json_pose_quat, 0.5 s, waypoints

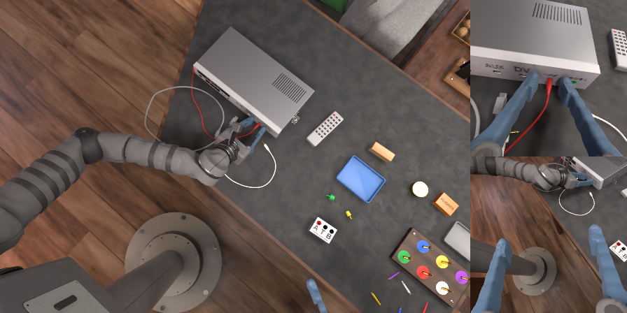R 353 -258 333, 22 72 -66, 92 -38 -11, 124. L 678 54 39, 83 0 -56, -1 -100 0, 33. Camera 427 -65 947, 14 11 -98, 65 -76 1
{"right": {"position": [0.353, -0.258, 0.333], "rotation": [0.268, -0.769, -0.488, -0.314], "gripper": 0.124}, "left": {"position": [0.678, 0.054, 0.039], "rotation": [0.000, -0.882, 0.004, -0.471], "gripper": 0.033}}

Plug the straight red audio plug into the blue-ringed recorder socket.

{"right": {"position": [0.353, -0.259, 0.333]}, "left": {"position": [0.666, 0.053, 0.061], "rotation": [0.000, -0.883, 0.005, -0.470], "gripper": 0.034}}
